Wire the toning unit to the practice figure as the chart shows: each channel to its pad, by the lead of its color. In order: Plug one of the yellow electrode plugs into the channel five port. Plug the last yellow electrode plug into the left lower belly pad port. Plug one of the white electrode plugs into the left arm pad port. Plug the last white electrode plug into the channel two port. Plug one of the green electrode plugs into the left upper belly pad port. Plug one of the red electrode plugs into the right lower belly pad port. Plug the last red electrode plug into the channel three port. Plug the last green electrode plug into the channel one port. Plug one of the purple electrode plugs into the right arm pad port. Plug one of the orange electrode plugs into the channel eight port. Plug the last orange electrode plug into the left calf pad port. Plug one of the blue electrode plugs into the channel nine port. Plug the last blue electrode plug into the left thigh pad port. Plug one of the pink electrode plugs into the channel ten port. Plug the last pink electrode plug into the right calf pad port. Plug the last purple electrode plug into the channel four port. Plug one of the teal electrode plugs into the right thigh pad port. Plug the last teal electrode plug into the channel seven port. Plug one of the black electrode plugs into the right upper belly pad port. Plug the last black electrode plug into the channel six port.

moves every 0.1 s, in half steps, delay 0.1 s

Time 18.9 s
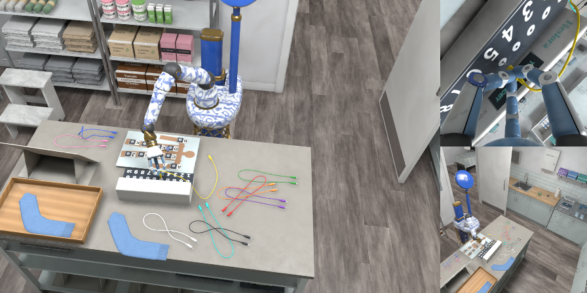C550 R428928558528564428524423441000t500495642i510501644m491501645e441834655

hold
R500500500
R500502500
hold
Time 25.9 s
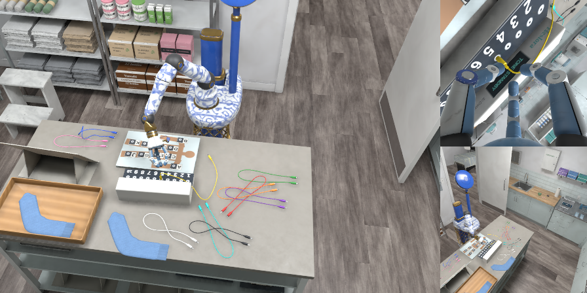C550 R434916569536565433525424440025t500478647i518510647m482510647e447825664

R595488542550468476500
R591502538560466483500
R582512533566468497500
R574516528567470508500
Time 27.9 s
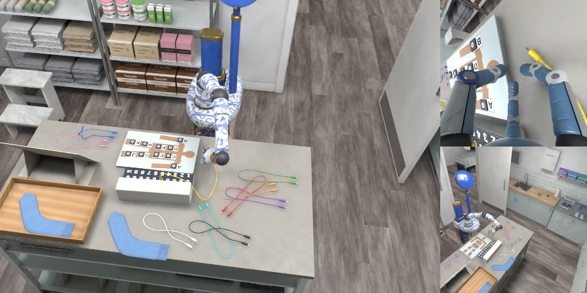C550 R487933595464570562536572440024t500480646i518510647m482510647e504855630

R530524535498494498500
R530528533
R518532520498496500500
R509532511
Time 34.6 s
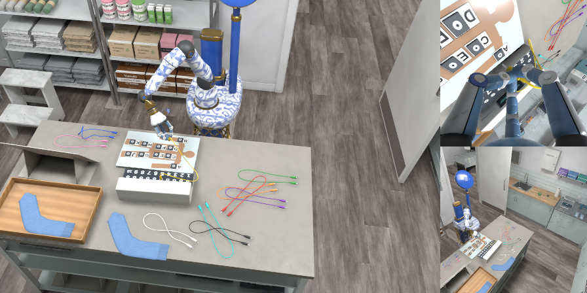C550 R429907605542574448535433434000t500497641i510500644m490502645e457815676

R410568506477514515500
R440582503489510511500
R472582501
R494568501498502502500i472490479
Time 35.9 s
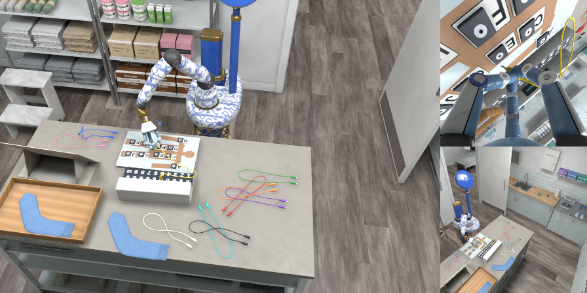C550 R414926605532570436535429439000t500497641i510500644m491502645e444822671

R502396498
R514388498
R530392501502500498500
R559420501505508489500
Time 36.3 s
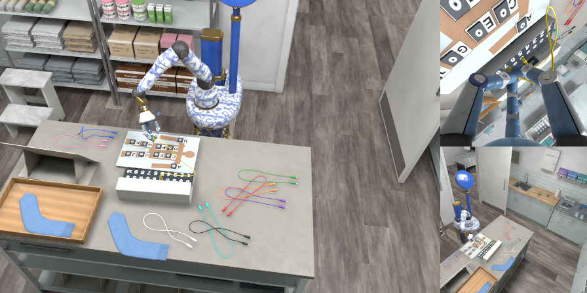C550 R417903605531570436535429439000t500497641i510499644m491503645e457813680

R581452503508520481500
R581478503513530472500
R571494504517536468500
R561500503516540466500
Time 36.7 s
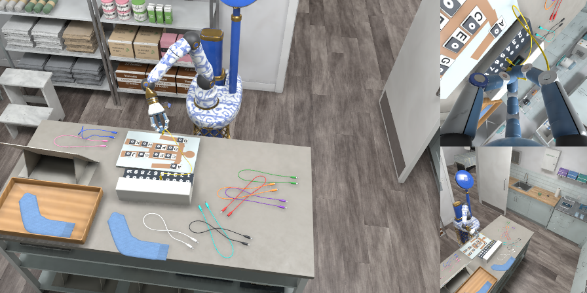C550 R433894606531570436512430429000t500497641i510499644m491503645e469808690

R557500504516540466500
R555500504516538466500
R553500502516538466500
R551500502516540466500
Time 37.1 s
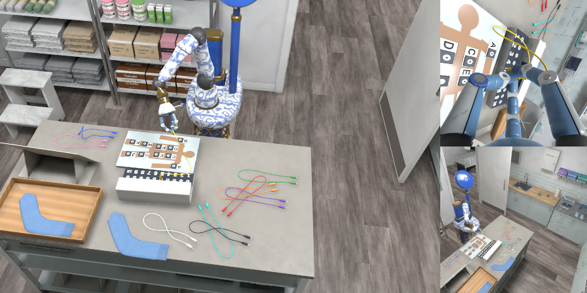C550 R446894607529570435472442424000t500497641i510499644m491503645e476806696

R547500503516540466500
R547498503516540464500
R547498503514540464500
R547500503514538466500
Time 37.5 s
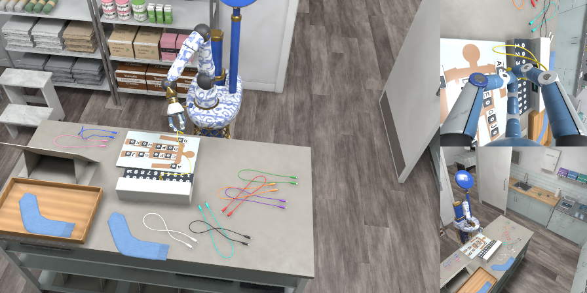C550 R456894607528571435436463433000t500497641i510499644m491503645e481805702

R545500503514538466500
R545500503514540466500
R545498503514540466500
R544498499514540464500
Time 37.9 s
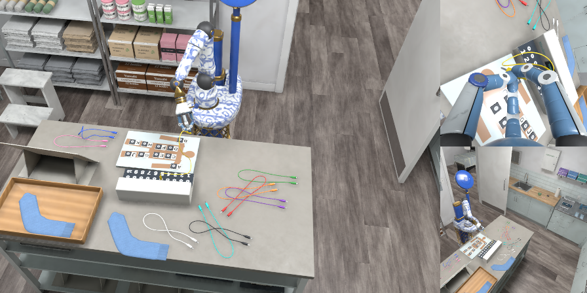C550 R467894608526571434412489454000t500497641i510499644m491503645e485806708

R544500497514540464500
R543500493514540466500
R543500489512540466500
R538500480512540464500
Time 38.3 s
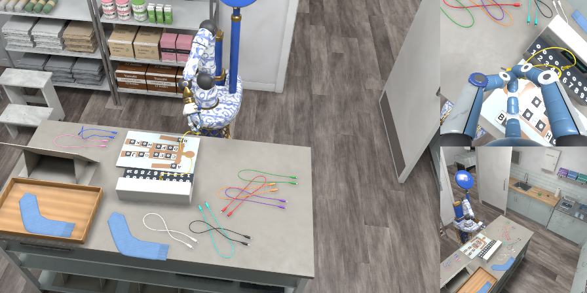C550 R476894606524571434403518484000t500497641i510499644m491503645e487806711

R533500470512540464500
R524504463512540464500
R516510460512540464500
R510522465512540464500
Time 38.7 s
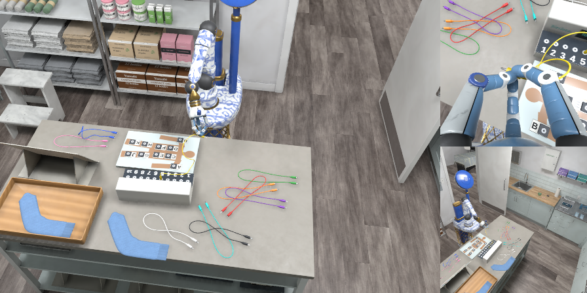C550 R483895599523571433412544517000t500497641i510499644m491503645e485805705

R509532469510540467500
R507542477510542467500
R506548481510542465500
R502554486510540465500
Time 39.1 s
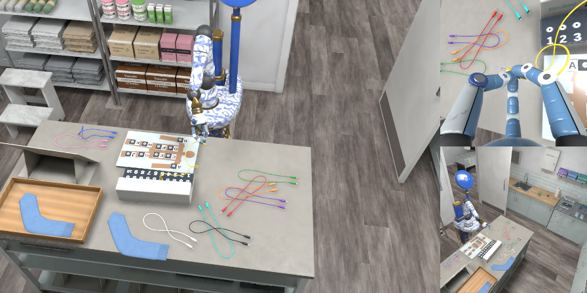C550 R485903593521571433436562546000t500497641i510499644m491503645e481806694

R503558488510540467500
R503564488510540467500
R505572487508538467500
R504588483506526479500
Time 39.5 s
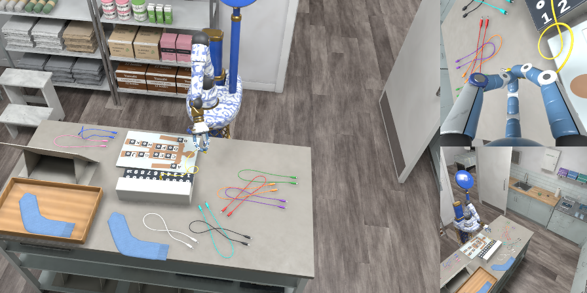C550 R486917589520571432472570566000t500497641i510499644m492504645e476809679

R504598481
R502590484500502500500
R501570488498502500500
R501548494
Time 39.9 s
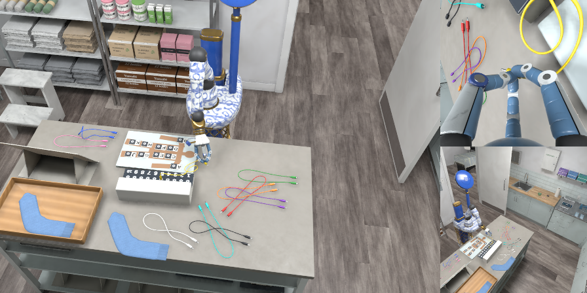C550 R486937585519571432482570569000t500497641i510499644m492504645e476819658

R502524498
R500506500
hold
Rt500512492i473492481m525487480
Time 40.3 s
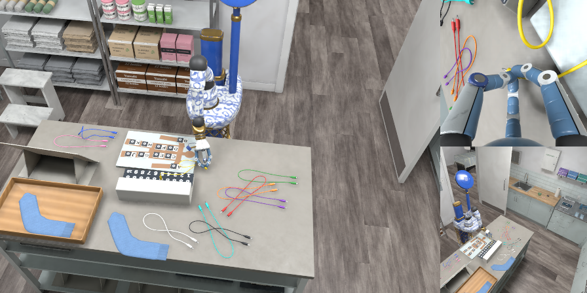C550 R487942585518571432482571568000t500497641i510499644m492504645e476821655

Rt500506496i480496488m518491487
Rt500500499i488500494m510495494
Rt500494503i496505500m502500499
Rt500493503i499506501m500502500
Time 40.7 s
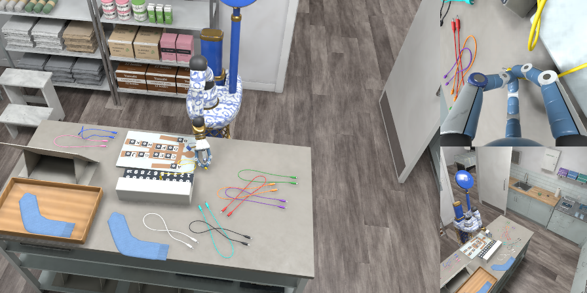C550 R487942585518571432482571568000t500495642i510500644m491504645e476821655

hold
R500504500
R500516498t500499502i501501502m499501502
R500520496t500491502i509506502m491505502
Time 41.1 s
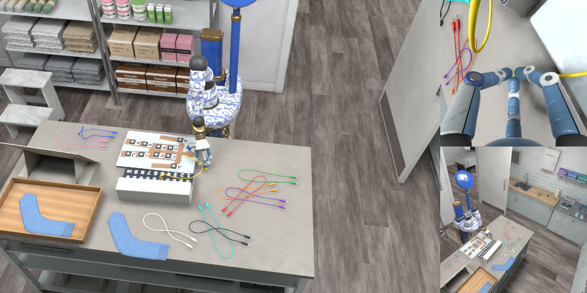C550 R487943585518571432482571568005t500489645i509505645m492506645e476823653

Rt500489501i510509501m489506502
Ri510510501m490506501
Rt500497500i507507500m494504501
Ri505506501
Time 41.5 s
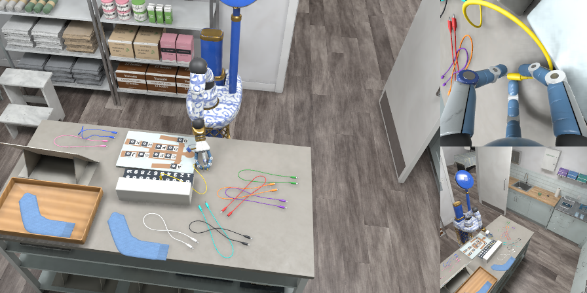C550 R487945584519571432482571568024t500479646i518509646m483509646e477823652

Rm497503501
hold
R496498500i504505502
R498496500i504506502
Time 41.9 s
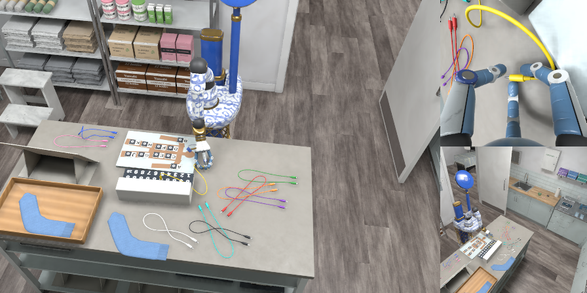C550 R487945584518571432482571568026t500479646i518510646m482510646e477823652

R498494502m498503501
R498490502m501500500
R498484500i502502501m502499500
R500472500i500498500m501499500
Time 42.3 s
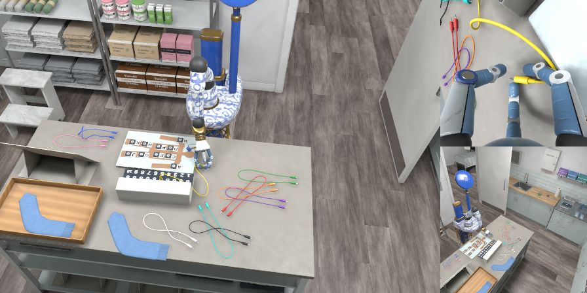C550 R486943584518571432482571568031t500479646i521515647m480512647e476822655

R502454500t500506498i492493496m507495497
R500456500t500501500i498497499m501498500
R500476500t500503499i495496498m505497498
R500494498t500510495i486491493m514492492
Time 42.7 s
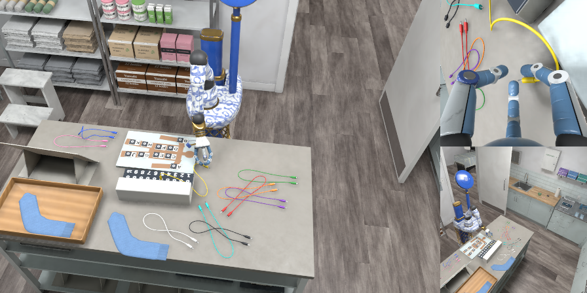C550 R486935585518571432482571568022t500481646i517511645m484509646e476817662

Rt500499500i500500501m501500500
Rt500495503m494503503
R509498505m491505505
R524492515
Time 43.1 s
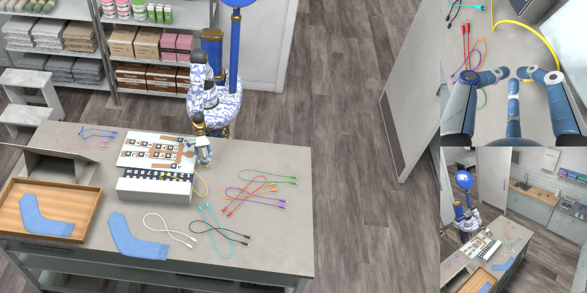C550 R487934584518571432482571568019t500481646i515509646m486508645e477817662

R534488520
R534488520
R526492515500502500500
hold
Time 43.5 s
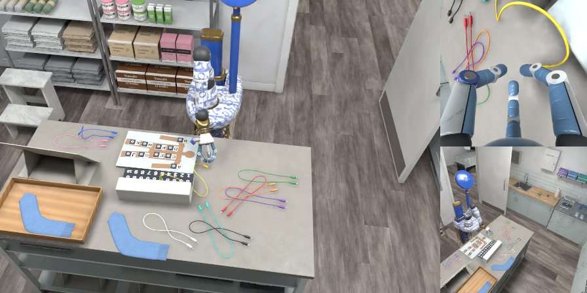C550 R494932589518571431482571568023t500480647i517510646m483510647e482814666

hold
hold
R500468500490486503500t500496499i504502500m496503500
R500436500481470508500t500490499i509505500m491505500
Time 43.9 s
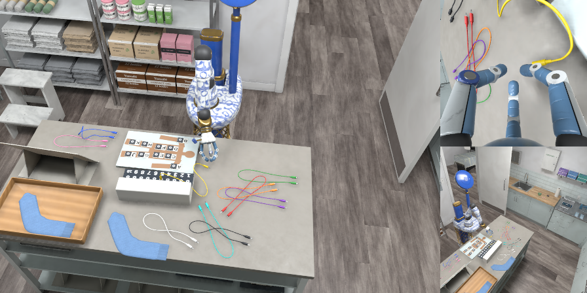C550 R495931589519570431481571567024t500480647i517510646m483510647e481813668

R498434500477454513500t500485500i513507500m487508500
R500446498480442516500t500483500i515509500m485509500
R500456496482438522500t500483500i516509500m484509500
R500460498483436524500t500483500i516509500m484509500
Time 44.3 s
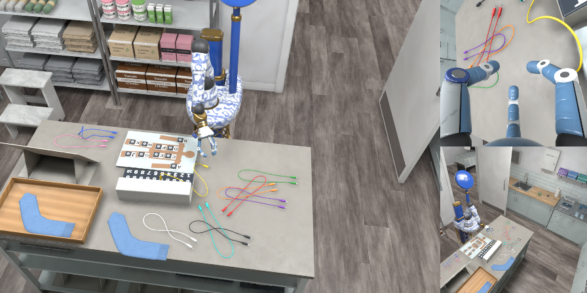C550 R495917589537562431452576543058t500462647i531518646m468519647e476810677

R502464500487438526500t500483500i516509500m484509500
R502468500489438529500t500483500i516509500m484509500
R506470499490438533500t500483500i516509500m484509500
R510476499492440535500t500484500i515508500m486508500
